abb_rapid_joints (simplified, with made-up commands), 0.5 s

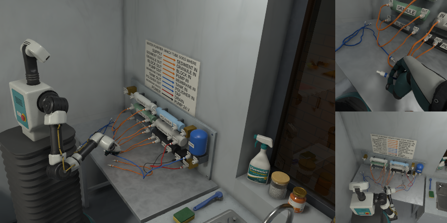R joints -21 20 128 38 -65 11, 329 -188 848, -6 42 -91, 99 14 0, 0, tips 18 35 106, 19 51 108, 7 44 65, -10 41 58, -21 40 52. Torso joints 397. Base. Camera -660 -1532 1970, 68 59 -44, 67 -74 5
MoveAbsJ [-21.0,20.4,128.3,37.9,-64.7,11.4], v10, fine, tool0;
g_MoveTo 0.0;
Set_thumb [18.3,34.7,106.2];
Set_index [19.2,51.4,108.0];
Set_middle [6.6,43.7,65.2];
Set_ring [-9.5,40.7,57.8];
Set_little [-21.1,40.1,52.3];
Set_torso [396.9];
Set_base [0.0,0.0,0.0];

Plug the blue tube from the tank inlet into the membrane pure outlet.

MoveAbsJ [-21.1,21.0,129.4,37.8,-65.0,12.3], v10, fine, tool0;
Set_thumb [18.3,40.0,103.7];
Set_index [20.3,46.0,104.5];
Set_middle [6.6,44.2,63.1];
Set_ring [-10.4,42.6,56.1];
Set_little [-21.3,41.8,50.5];
Set_base [0.0,0.1,0.0];
